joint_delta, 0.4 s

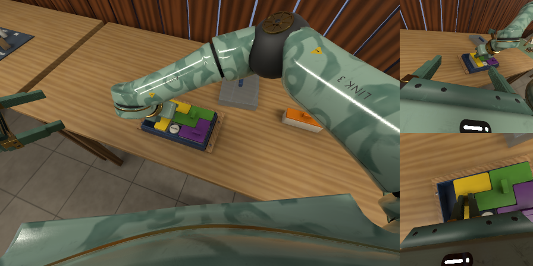R joints 96 -13 -113 81 -148 102 94, 481 73 63, 49 -23 -84, -42 -91 0, 11. L joints -24 48 39 126 133 -67 144, 390 328 212, 60 -75 -28, -78 -63 0, 110. Torso joints 312. Base. Camera 140 -5 510, 47 -4 -88, -8 -100 0

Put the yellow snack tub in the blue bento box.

R498500502496503498496529 L500500501500500500500500 B500500500
